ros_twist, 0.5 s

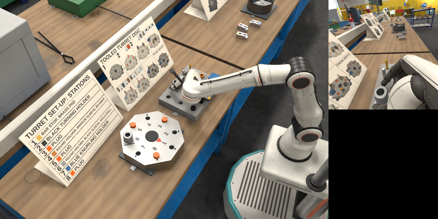R 703 -14 89, 63 -20 -75, -30 -95 0, 33, tips 21 29 177, 22 104 179, 9 62 105, -14 57 94, -30 55 84. Base. Camera 329 1000 1223, 25 -57 -78, -92 -40 -1

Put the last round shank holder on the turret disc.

twist: {linear: {x: 0.000, y: 0.000, z: -0.003}, angular: {x: 0.00, y: 0.00, z: 0.00}}
gripper: {position: 0.025}
thumb: {thumb_x: 0.000, thumb_y: 0.012, thumb_z: 0.000}
index: {index_x: -0.002, index_y: -0.015, index_z: -0.001}
middle: {middle_x: 0.000, middle_y: 0.000, middle_z: 0.000}
ring: {ring_x: 0.000, ring_y: 0.000, ring_z: 0.000}
little: {little_x: 0.000, little_y: 0.000, little_z: 0.000}
cmd_vel: {linear: {x: 0.000, y: 0.000}, angular: {z: 0.000}}
